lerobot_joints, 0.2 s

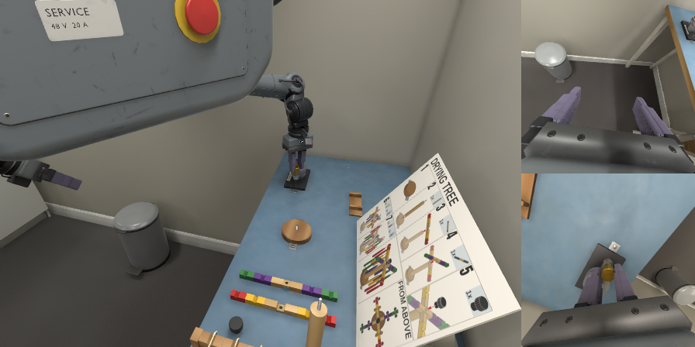R joints 51 2 107 93 78 -39 -169, 201 -557 91, 0 0 -100, 31 95 0, 25. L joints 36 34 -48 84 -62 -11 -138, 508 84 180, 13 -62 -77, -94 -33 11, 94. Torso joints 680. Camera -340 95 587, 64 -56 -53, -67 -74 -3
{"right_j1.pos": 51.4, "right_j2.pos": 2.5, "right_j3.pos": 106.6, "right_j4.pos": 93.2, "right_j5.pos": 77.9, "right_j6.pos": -39.2, "right_j7.pos": -168.9, "right_grip.pos": 26, "left_j1.pos": 36.0, "left_j2.pos": 33.5, "left_j3.pos": -48.3, "left_j4.pos": 84.3, "left_j5.pos": -61.6, "left_j6.pos": -11.2, "left_j7.pos": -138.0, "left_grip.pos": 100, "t1.pos": 680.2}

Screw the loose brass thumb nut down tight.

{"right_j1.pos": 52.9, "right_j2.pos": 3.1, "right_j3.pos": 108.3, "right_j4.pos": 93.5, "right_j5.pos": 76.7, "right_j6.pos": -37.8, "right_j7.pos": -158.3, "right_grip.pos": 21, "left_j1.pos": 36.0, "left_j2.pos": 33.5, "left_j3.pos": -48.3, "left_j4.pos": 84.2, "left_j5.pos": -61.6, "left_j6.pos": -11.2, "left_j7.pos": -138.0, "left_grip.pos": 100, "t1.pos": 680.3}
